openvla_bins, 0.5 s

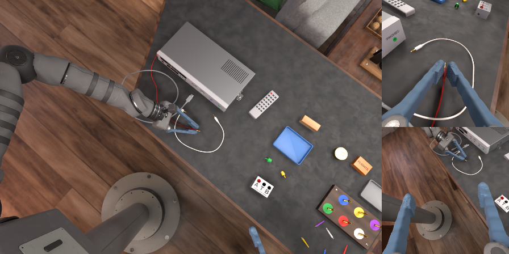R 93 291 571, -41 -51 76, 89 -42 19, 124. L 11 7 922, 79 35 50, -31 94 -18, 5. Camera 947, 1 -18 -98

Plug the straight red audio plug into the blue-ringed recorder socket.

128 128 128 128 128 128 255 136 110 131 127 114 63 0
